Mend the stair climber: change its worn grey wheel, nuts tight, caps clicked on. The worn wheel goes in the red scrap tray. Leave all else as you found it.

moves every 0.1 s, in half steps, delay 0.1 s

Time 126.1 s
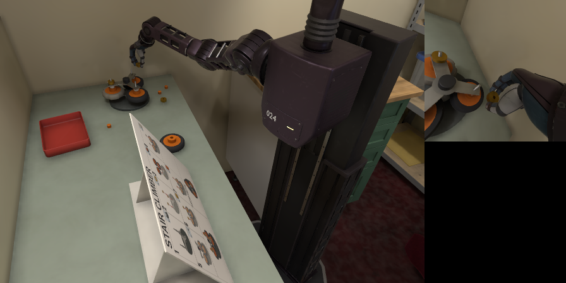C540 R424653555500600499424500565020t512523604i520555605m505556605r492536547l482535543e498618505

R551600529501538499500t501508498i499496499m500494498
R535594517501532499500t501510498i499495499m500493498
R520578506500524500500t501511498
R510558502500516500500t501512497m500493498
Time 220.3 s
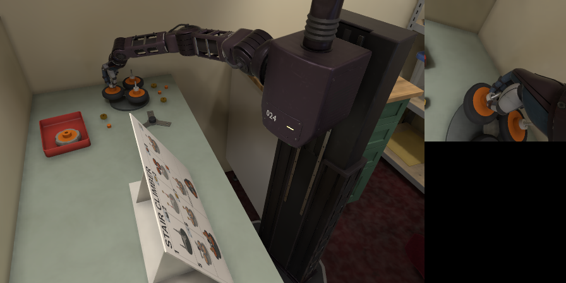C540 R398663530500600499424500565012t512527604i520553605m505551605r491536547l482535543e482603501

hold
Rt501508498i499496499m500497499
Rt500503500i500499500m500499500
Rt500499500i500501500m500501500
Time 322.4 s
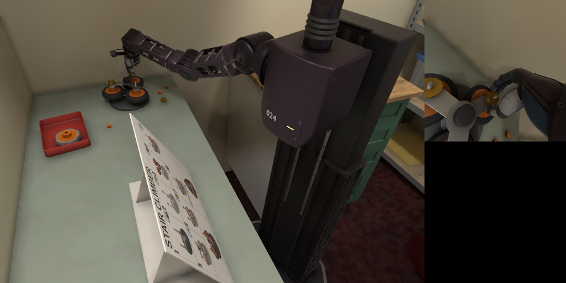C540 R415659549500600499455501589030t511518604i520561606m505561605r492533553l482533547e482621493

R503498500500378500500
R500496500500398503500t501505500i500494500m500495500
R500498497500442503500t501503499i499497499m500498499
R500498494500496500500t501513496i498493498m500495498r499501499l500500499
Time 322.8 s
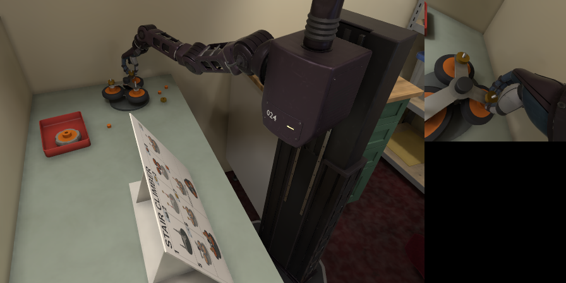C540 R415659550500600500406500534022t513521605i521556606m505556606r492533555l482533550e488618499

R502500496499556499500t501523492i498490497m499491496r500500497l500500498
R502498496500598500500t502525490i499489496m499490495
R502498496501618499500t502525491i499487496m499489496r500500498l501500498
R499498496503622500500r500500498l501501498
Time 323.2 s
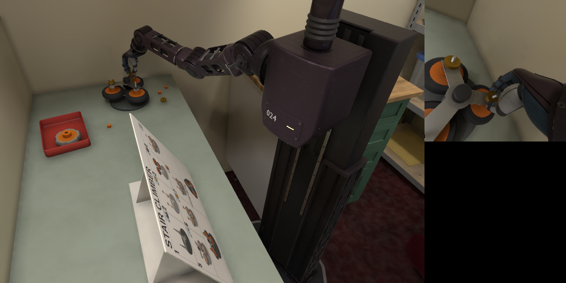C540 R415659549500600499428501569018t512524604i521555605m505556604r492533552l482533548e488622497

R500498497501606501500r500500498
R500498497501586501500r500500498l500500498
R499498496500574500500t507522492i497490497r500500498l500500498
R501496499500558500500t507514496i497494498m501493497r500500498
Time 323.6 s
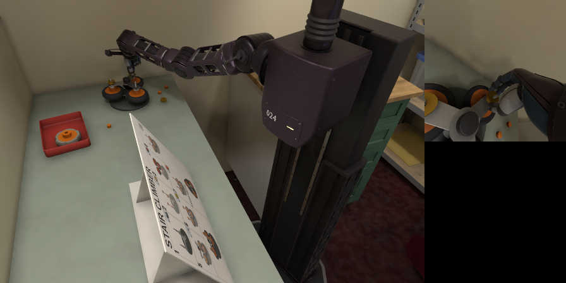C540 R415659549500600500489500599017t508525604i522553605m504555605r492533550l482534545e479619491

R504496499500530500500t508513497m501494498r500501498l500500498
Rt509514496m501493497l500501498
Rt508516495i498493498m500492497
Rt508518494i498492498m500491497r499501499
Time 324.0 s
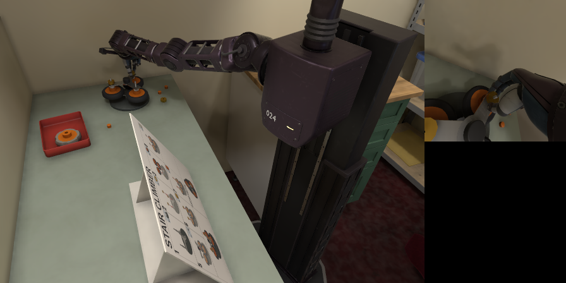C540 R415659549500600500508500600018t509524604i521554605m505556605r492534548l482534543e471610488

Rt506516495i498493498m500493497
Rt502505499i499498499m500498499r500500501
R502498496500496500500t500499500i500501500m500501500r501499501
R502498496500472500500t500497500i500503500m500503500
R504498496500446500500t500495500i500505500m500505500
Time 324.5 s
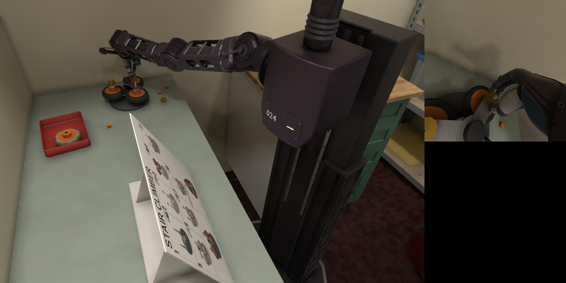C540 R415659549500600500507500600020t509523604i521555605m505556605r492534548l482535543e471610488

R507498499500430500500
R507498499500416500500t501497500i500503500m500501500r500500501l500499502e556546522
R503498497500396500500t502499500r499500503l500499503
R503500497500382500500t502500500i499501500m501500500r499499503l501498503
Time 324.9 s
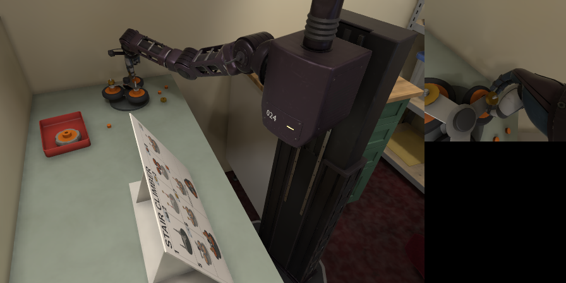C540 R415658549500600500463500593029t509518604i521559605m505561605r493534548l482535543e483621493

R503498500500378500500t502500500r499500505l500499504
R500498500499396501500t502505500i499495500m500496500r500500505l500499505
R499496499500440503500
Ri500495500m500495500
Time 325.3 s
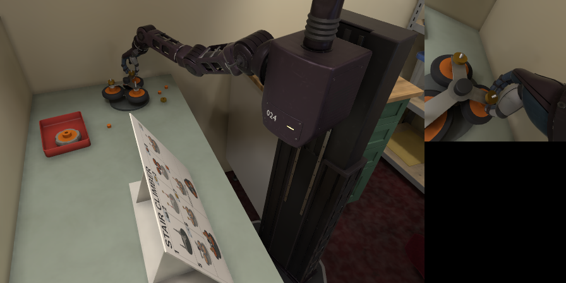C540 R415659550500600500408501539028t512519604i520559605m505560605r492533554l482533548e488618499

Rt500501500i500499500m501500500
R502500496501518499500t501508498i500497499m500498499r500500499l500501499
R502500496500558497500t501515496i499494498m500495498r500500497l501500498
R503500494499598499500t502518494i499492497m499493497l501500498
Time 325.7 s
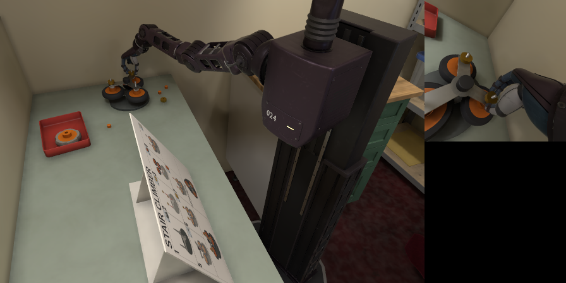C540 R415658550500600500406500534022t512521604i520555605m506556605r492534555l482533550e487617499

R500500494500618500500t503519494i498490497m500493497r500500497l501500498
R500498497501622501500t504519494i498490497m499490496l501500498e451500461
R501498499501604501500t505516495i498491497r500500498l500500498
R501498499501584499500t507513497i498494498m500491497r500500498l500500498
